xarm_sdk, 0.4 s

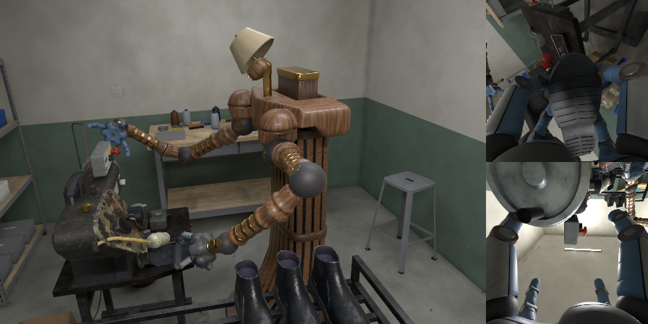R 763 -256 1292, 18 98 -1, -70 13 70, 195, tips 0 -107 180, 110 0 179, 0 110 179, -110 0 179. L 494 260 931, 42 -76 -49, -46 29 -84, 97, tips 0 76 178, 38 -10 178, 0 -41 179, -76 10 179. Base. Camera 635 1615 1823, -26 -90 -36, -96 29 -4
right.set_servo_cartesian([762.7, -256.0, 1291.9, 90.6, 45.4, 170.0])
right.set_gripper_position(850)
right.move_thumb(0.0, -107.0, 180.2)
right.move_index(110.0, 0.2, 178.9)
right.move_middle(0.0, 109.9, 178.5)
right.move_ring(-110.0, 0.2, 178.8)
left.set_servo_cartesian([493.7, 259.8, 931.2, -120.3, -13.0, -143.7])
left.set_gripper_position(421)
left.move_thumb(0.0, 75.6, 178.3)
left.move_index(37.9, -9.7, 177.8)
left.move_middle(-0.1, -40.7, 178.5)
left.move_ring(-76.3, 10.4, 178.8)
base.move(0.0, 0.0, 0.0)

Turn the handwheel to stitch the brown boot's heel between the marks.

right.set_servo_cartesian([710.1, -251.0, 1281.9, 90.2, 45.0, 169.9])
right.move_thumb(0.0, -107.1, 179.7)
left.set_servo_cartesian([490.8, 256.1, 932.4, -120.3, -12.0, -145.2])
left.set_gripper_position(357)
left.move_thumb(2.0, 42.9, 173.0)
left.move_index(-0.8, 20.4, 153.0)
left.move_middle(-3.1, 5.3, 151.5)
left.move_ring(-38.1, -23.2, 169.9)
base.move(0.1, 0.0, 0.0)
